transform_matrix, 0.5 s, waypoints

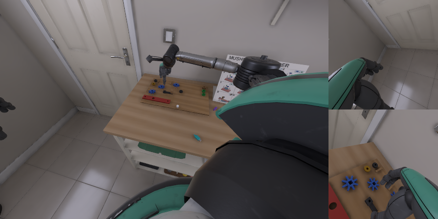R 579 -427 137, 0 1 -100, 90 -44 0, 61, tips 15 8 125, 24 85 126, 6 85 125, -10 40 66, -21 39 60. L 487 189 279, 0 0 -100, -100 0 0, 96, tips 15 12 123, 21 -106 124, 4 -106 125, -13 -107 122, -28 -104 102. Base. Head -37 46. Camera 79 -48 529, 53 -42 -74, -60 -80 2
right matrix: 0.441 0.897 0.002 0.579 0.897 -0.441 0.009 -0.427 0.009 -0.002 -1.000 0.137; gripper: 0.061; thumb: 0.015 0.008 0.125; index: 0.024 0.085 0.126; middle: 0.006 0.085 0.125; ring: -0.010 0.040 0.066; little: -0.021 0.039 0.060
left matrix: 0.000 -1.000 -0.001 0.487 -1.000 0.000 0.000 0.189 0.000 0.001 -1.000 0.279; gripper: 0.096; thumb: 0.015 0.012 0.123; index: 0.021 -0.106 0.124; middle: 0.004 -0.106 0.125; ring: -0.013 -0.107 0.122; little: -0.028 -0.104 0.102
base: 0.000 0.000 0.000
head: -0.647 0.802

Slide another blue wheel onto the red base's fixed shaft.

right matrix: 0.644 0.765 -0.002 0.640 0.765 -0.644 0.008 -0.383 0.005 -0.007 -1.000 0.058; index: 0.024 0.085 0.125
left matrix: 0.000 -1.000 0.000 0.486 -1.000 0.000 0.000 0.189 0.000 0.000 -1.000 0.279
head: -0.649 0.800
